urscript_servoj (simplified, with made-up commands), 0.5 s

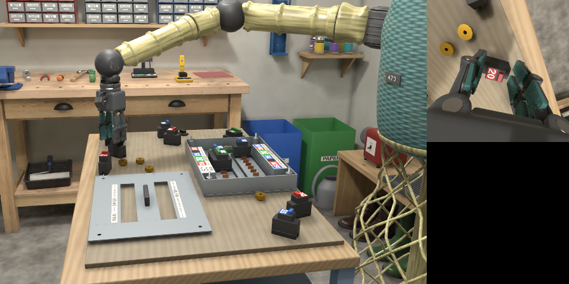R joints 96 43 65 67 -77 -72 -17, 913 -424 89, 0 0 -100, 62 -79 0, 48. Torso joints 749. Base. Camera 1054 1020 528, -30 -90 -31, -95 31 2
servoj([1.6687, 0.7549, 1.1309, 1.1704, -1.3520, -1.2596, -0.2975])
rq_move(145)
set_torso([0.749])
set_base([0.000, 0.000, 0.0000])

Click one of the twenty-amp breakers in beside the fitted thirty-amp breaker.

servoj([1.6542, 0.7492, 1.1225, 1.1631, -1.3489, -1.2397, -0.3092])
rq_move(196)
set_base([0.000, 0.000, 0.0004])
